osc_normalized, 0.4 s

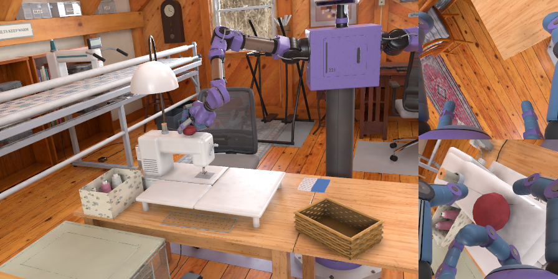R 361 -772 328, -44 -62 -65, 38 53 -76, 9, tips 0 -55 179, 63 0 179, 0 -26 114, -63 0 179. L 466 404 558, 40 -4 -91, -10 -100 -1, 195, tips 0 110 179, 110 0 179, 0 -110 179, -110 0 179. Camera 2128 -416 856, -94 -14 -32, -12 99 -9

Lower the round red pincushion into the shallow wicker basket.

[-0.018, -0.020, -0.039, 0.000, 0.000, 0.000, 0.91, 0.000, 0.000, 0.000, 0.000, 0.000, 0.000, 0.000, 0.000, 0.000, 0.000, 0.000, 0.000, 0.000, 0.000, 0.000, 0.000, 0.000, 0.000, -1.00, 0.000, 0.000, 0.000, 0.000, 0.000, 0.000, 0.000, 0.000, 0.000, 0.000, 0.000, 0.000]
